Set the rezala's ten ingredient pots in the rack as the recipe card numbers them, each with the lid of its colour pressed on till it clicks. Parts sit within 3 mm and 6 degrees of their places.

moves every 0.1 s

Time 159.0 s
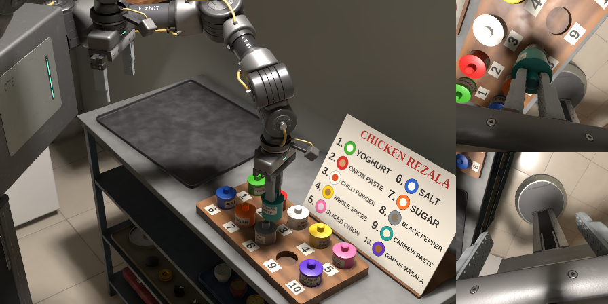C534 R444654540500600500473500404110e419574480 L526736557500600500444500417016e495644605

L523519450
L517525464
L510527479
L504519493
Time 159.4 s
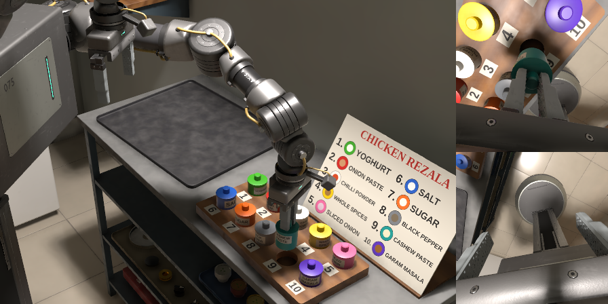C534 R444654540500600500473500404110e419574480 L533744542500600500444500417016e490653582

L501509500
hold
hold
hold
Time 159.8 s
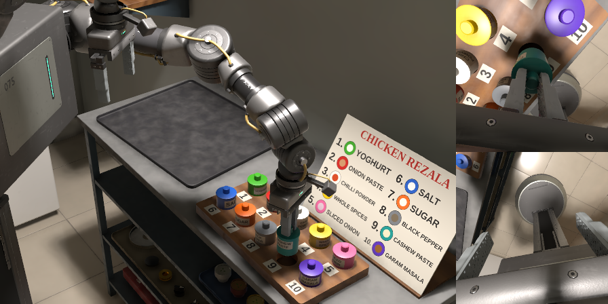C534 R444654541500600500473500404110e419574480 L533746542500600500444500417016e490655581

hold
L500511501
L501522502
L500527502
